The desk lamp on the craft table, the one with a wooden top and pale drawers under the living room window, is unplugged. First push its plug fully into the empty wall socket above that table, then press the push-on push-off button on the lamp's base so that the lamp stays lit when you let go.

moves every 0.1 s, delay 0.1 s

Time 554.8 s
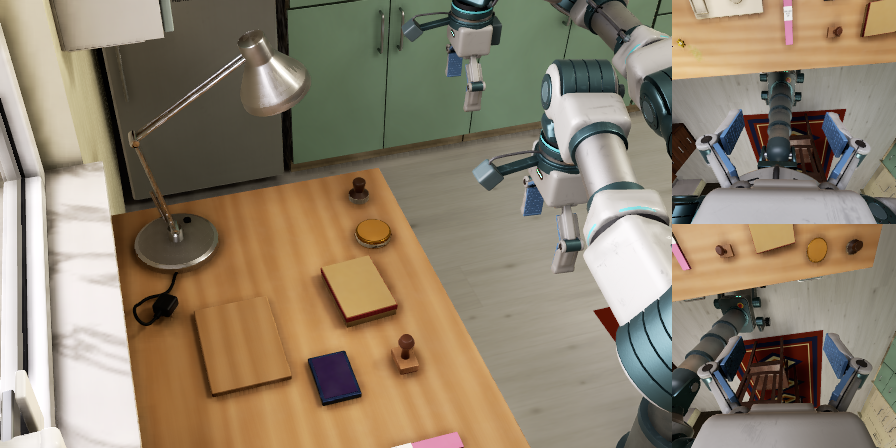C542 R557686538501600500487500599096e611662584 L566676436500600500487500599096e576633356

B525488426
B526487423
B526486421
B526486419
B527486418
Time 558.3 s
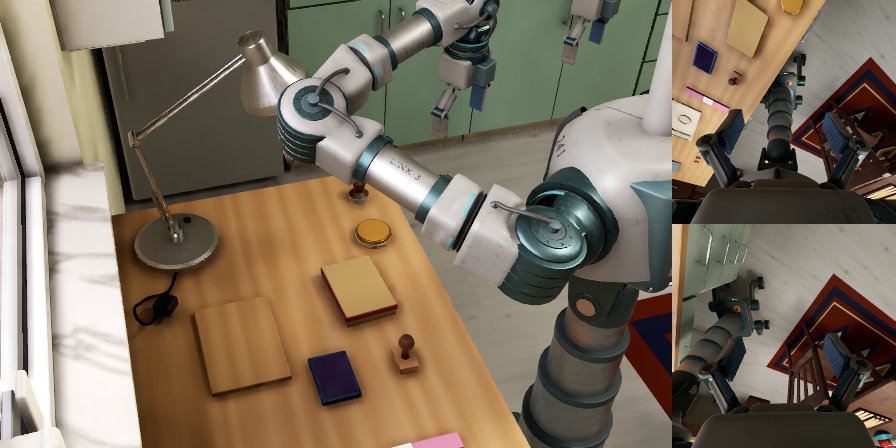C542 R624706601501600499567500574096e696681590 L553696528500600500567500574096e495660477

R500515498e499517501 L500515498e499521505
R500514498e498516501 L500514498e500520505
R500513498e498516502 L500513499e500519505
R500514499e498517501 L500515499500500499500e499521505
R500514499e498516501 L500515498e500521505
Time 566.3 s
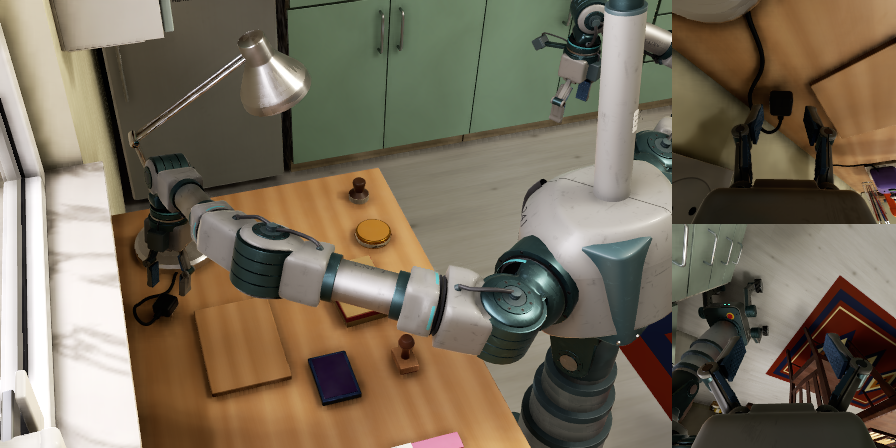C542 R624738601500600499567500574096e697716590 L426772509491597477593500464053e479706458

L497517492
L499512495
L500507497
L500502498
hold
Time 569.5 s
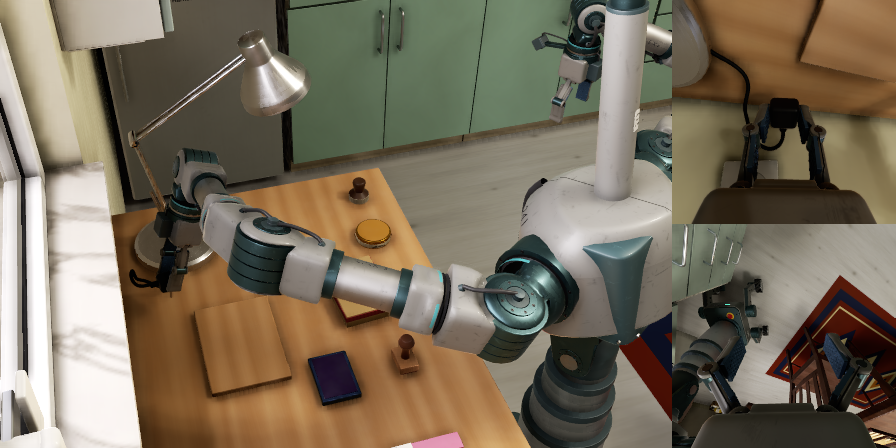C542 R624738601500600499567500574096e697715590 L428767510469591473543488410035e479700454

L503487504486531500500
L503487505485531500500
L503488505483530500500
L503489504482529500500
L502490504481528500500
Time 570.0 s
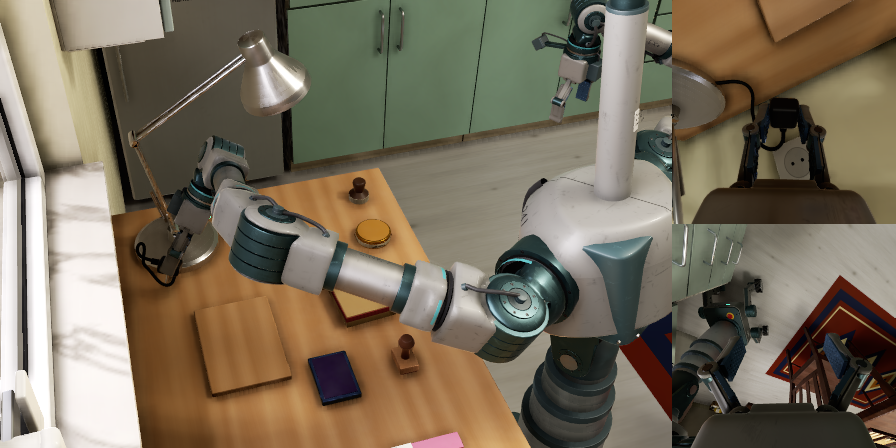C542 R624738601500600499567500574096e697715590 L429761513453583471488461409035e480696455

L501490503481528499500
L500490503480527499500e502498506
L500491503479527500500e501500507
L499492503478526500500e502498507
L499492502476525499500e501502506
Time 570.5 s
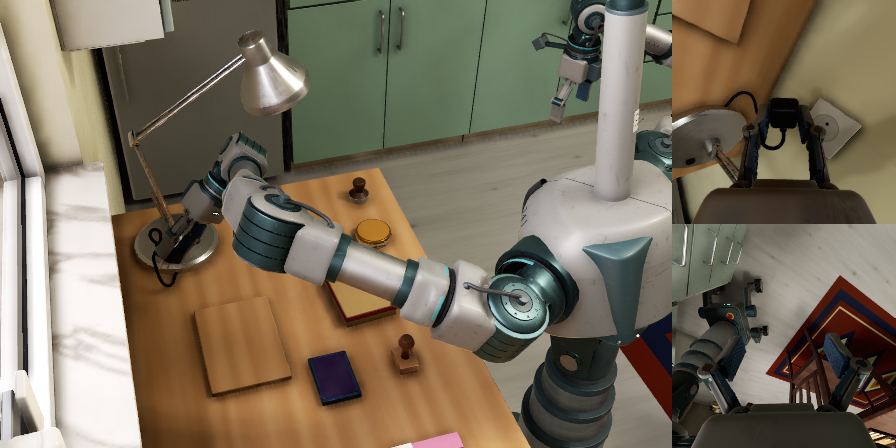C542 R624738601500600499567500574096e697715590 L430756516437572471448433447035e482693457

L499493501475524499500e500505506
L497494501475523500500e501502508
L495493501474522500500e501502506
L496494499473521500500e500504505
L495495499473520500500e500504504
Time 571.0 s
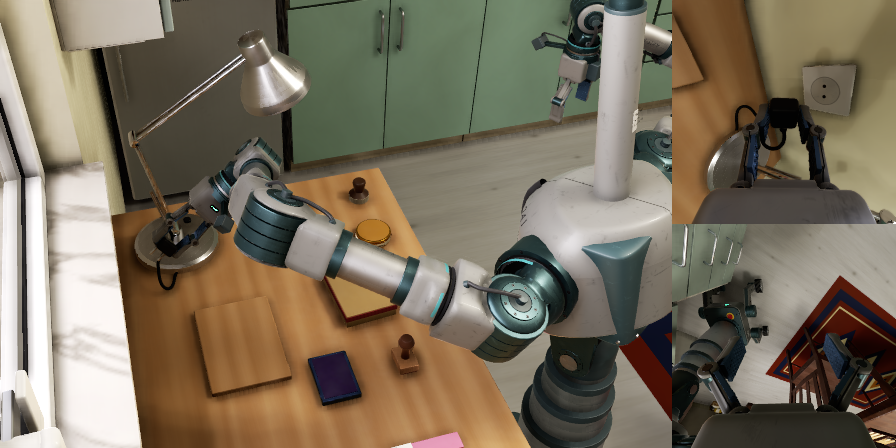C542 R624738601500600499567500574096e696716590 L428753518425559471437423509035e482693459

L493495498472519499500e499506503
L492496497471518499500e498508502
L491496496470517500500e499506503
L491497495470516501500e500504504
L490497495469515501500e499506502
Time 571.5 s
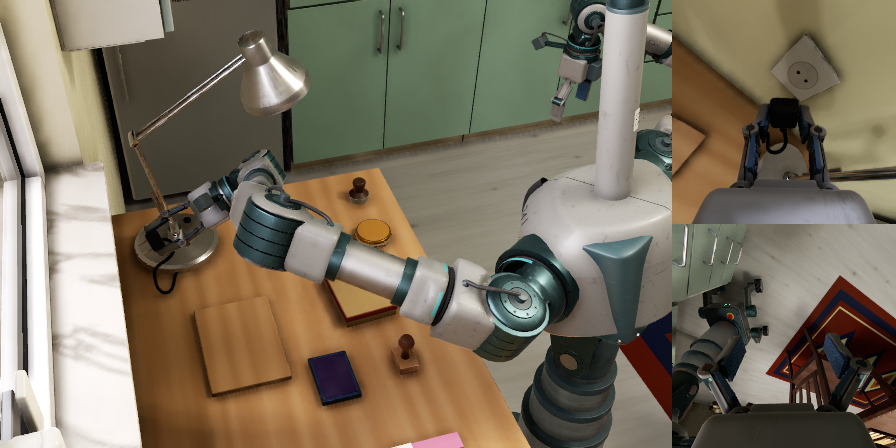C542 R624738601500600499567500574096e697715590 L424751517414543472450445567035e482695460

L488496494469514501500e500503504
L488498493471511500500e500503503
L490497494475509500500e497508499
L493498494483506500500
L495500496490504501500
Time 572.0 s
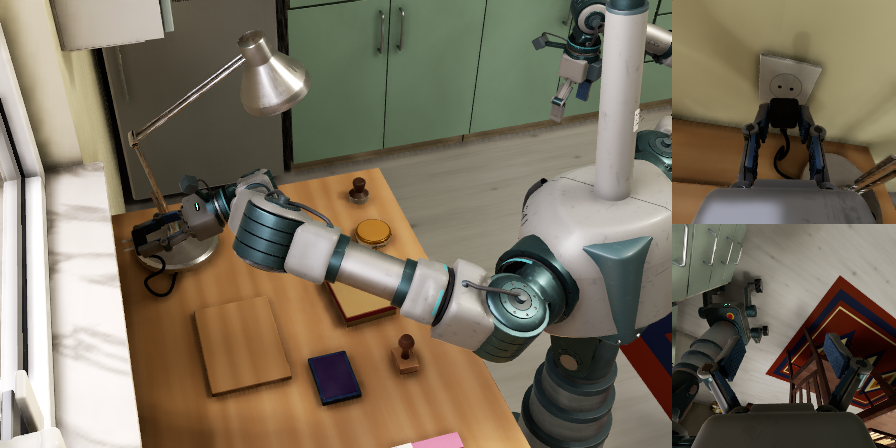C542 R624738601500600499567501574096e697715590 L418750515408528474470490595035e481697459

L498499498495502501500
hold
hold
hold
L499498498
L497497498499500499500
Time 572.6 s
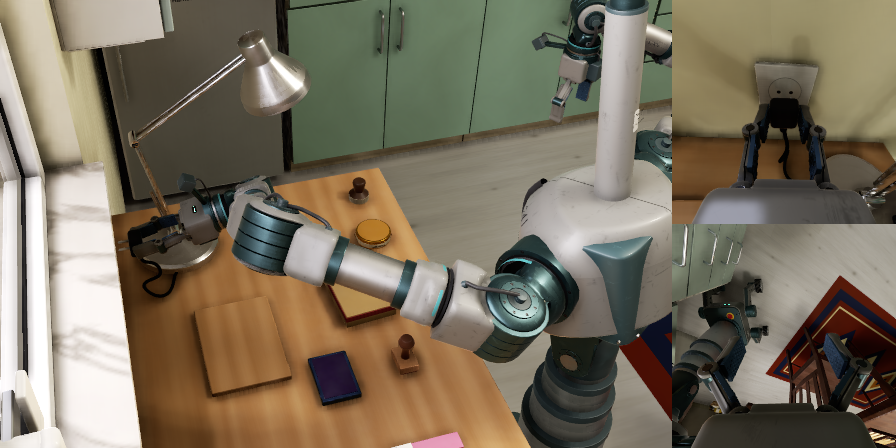C542 R624738601500600499567500574096e697715590 L417750514406525475474499596035e481697459

L496496498
L496497498
L495498497
L495499497
L495499497
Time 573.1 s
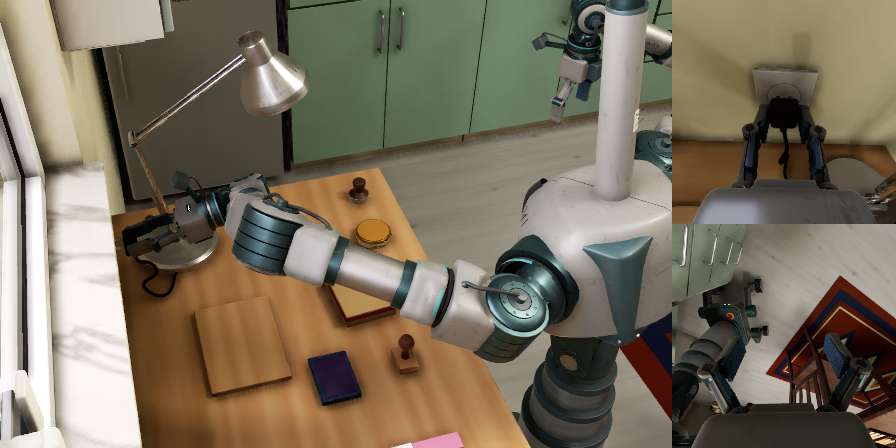C542 R624738601500600499567500574096e697715590 L414749514407525474474500596035e481697459

L495499497
L494498496
L493497496
L492497496
L492497496
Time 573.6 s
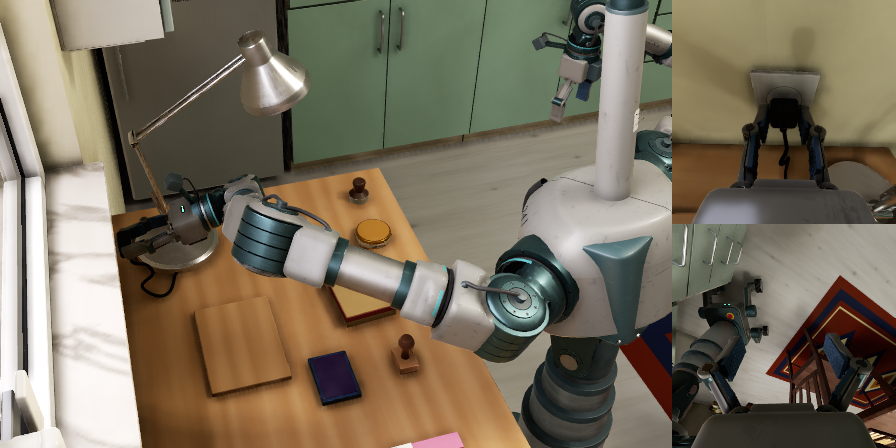C542 R624738601500600499567501574096e697715590 L412750513407526474474501596035e481697458

L491497496
L491497496
L491497496
L489497495
L488497495
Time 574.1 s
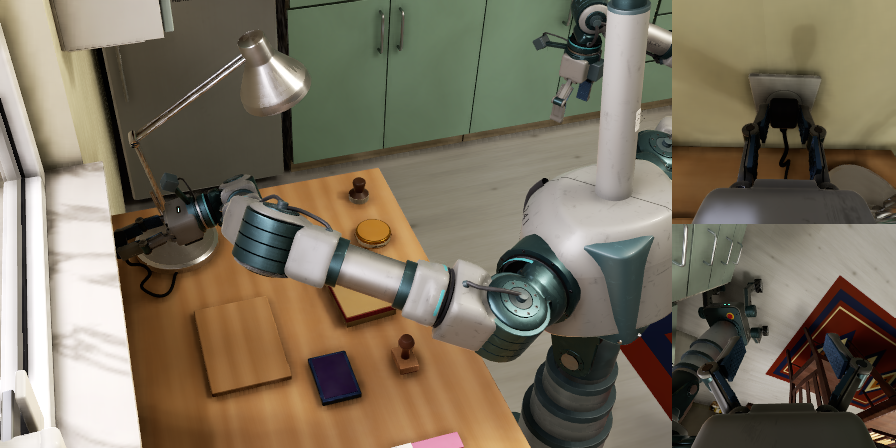C542 R625738601500600499567501574096e697715590 L410749513407526474473502596035e480698458

L486497494
L484497494
L483497494
L484497494
hold
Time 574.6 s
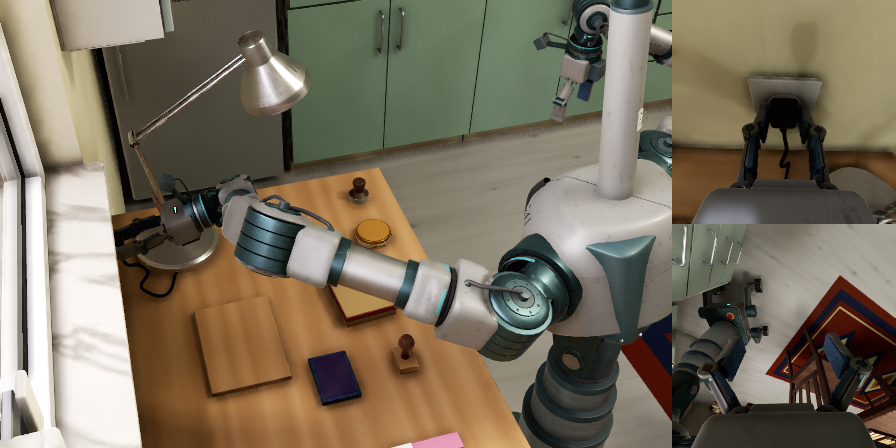C542 R625738601500600499567501574096e696715591 L409749512407526474473502596035e480698458

hold
L489497495
L493497496
L497497497
L501497498
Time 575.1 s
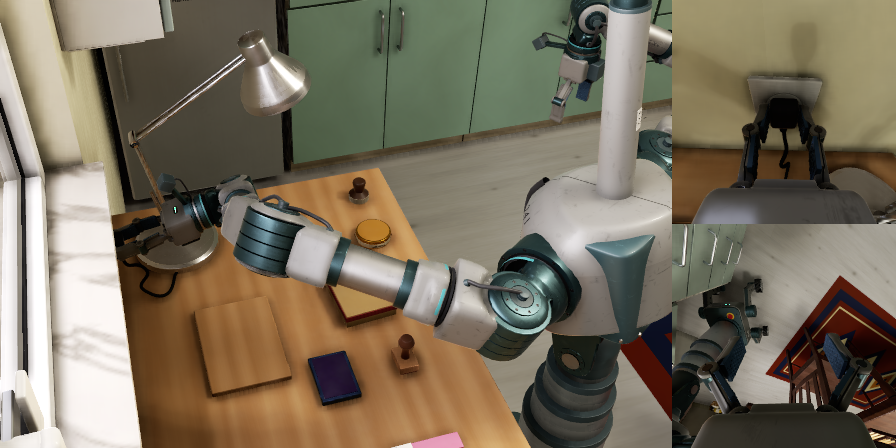C542 R624738601500600499567500574096e696715591 L409749512407526474473501596035e480698458

L501497498
L501497498
hold
hold
L501497498501500501519
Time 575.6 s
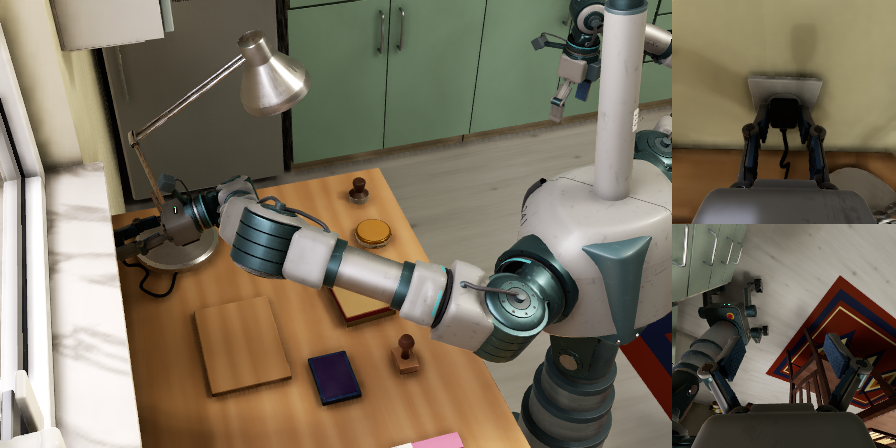C542 R624738601500600499567500574096e696715590 L409750512407526474473501596035e480698458

hold
hold
L501498499
L501499499
L506499501
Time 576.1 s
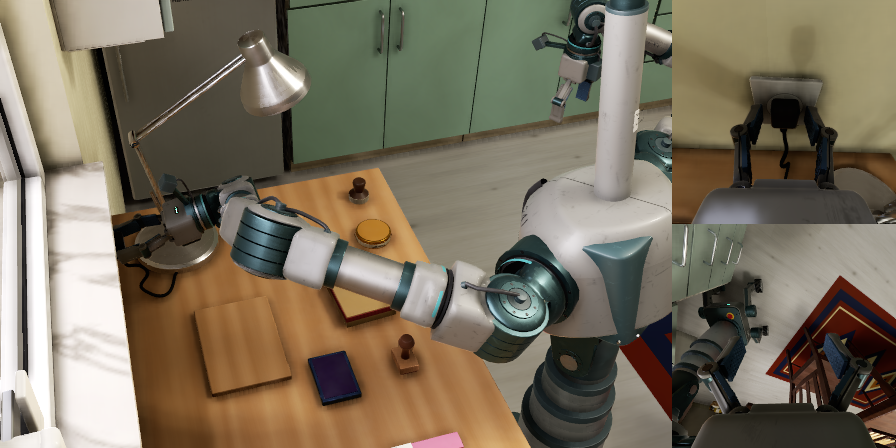C542 R624738601500600499567500574096e697715590 L410749512407525474473500596054e480698458

L512499502501500500500
L520501506504500500500
L527504510509500499483
L532509517515500498500
L533513524520500498460
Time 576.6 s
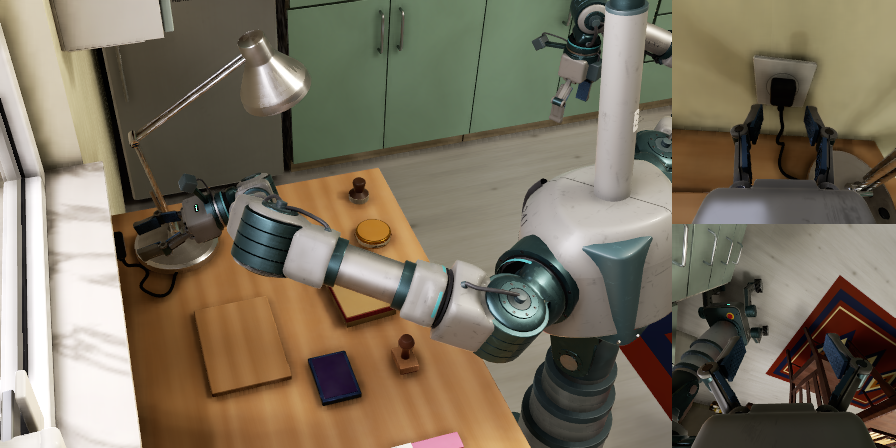C542 R624738601500600499567500574096e697715590 L420751516407529477474491596050e481697459

L530516531524499497468
L525517536526499496474
L521518541526498495500
L518518545526498494500
L513517547526497493500
